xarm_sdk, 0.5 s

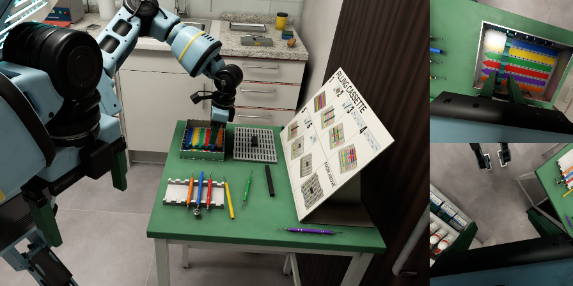R 365 9 294, 0 0 -100, 0 100 0, 110. L 254 586 51, -16 -8 -98, -45 89 -1, 26. Base. Camera 660 -203 629, -37 74 -56, 88 48 5
right.set_servo_cartesian([365.4, 8.9, 293.9, 180.0, 0.0, 180.0])
right.set_gripper_position(850)
left.set_servo_cartesian([254.3, 586.2, 50.5, -179.7, -10.3, -153.5])
left.set_gripper_position(203)
base.move(0.0, 0.0, 0.0)

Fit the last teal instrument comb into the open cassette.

right.set_servo_cartesian([365.3, 8.8, 293.9, 180.0, 0.0, 180.0])
left.set_servo_cartesian([283.7, 630.7, 75.3, -177.5, -14.1, -121.4])
base.move(-0.1, -0.1, 0.0)
